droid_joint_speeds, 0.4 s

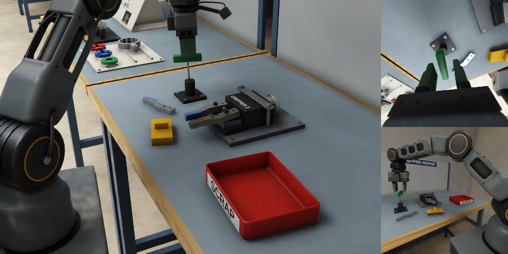R joints -45 38 62 -2 79 -119, 463 394 138, 3 0 -100, -27 -96 0, 37. Torso joints 421. Base. Camera 177 -724 509, 22 86 -46, 96 -26 -3

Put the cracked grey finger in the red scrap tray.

[0.11, -0.69, 1.10, -0.51, -0.79, -0.22, 0.64, 0.000, 0.000, 0.000, 0.000]
